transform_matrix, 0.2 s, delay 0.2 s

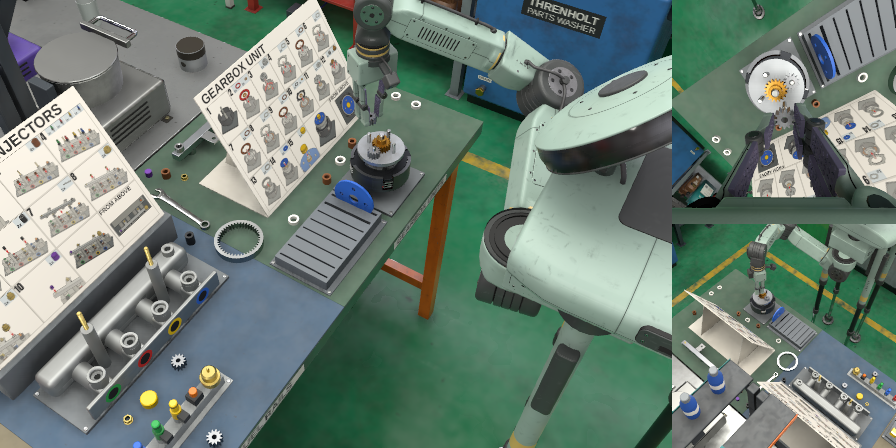R 630 -220 197, 0 0 -100, 52 85 0, 25. Base. Camera 114 749 1143, 34 -55 -77, -86 -52 -1
matrix: -0.852 0.523 0.000 0.630 0.523 0.852 -0.003 -0.220 -0.002 -0.002 -1.000 0.197; gripper: 0.025
base: 0.000 0.000 0.000

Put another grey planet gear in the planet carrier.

matrix: -0.852 0.523 0.000 0.632 0.523 0.852 -0.003 -0.221 -0.002 -0.002 -1.000 0.192; gripper: 0.000
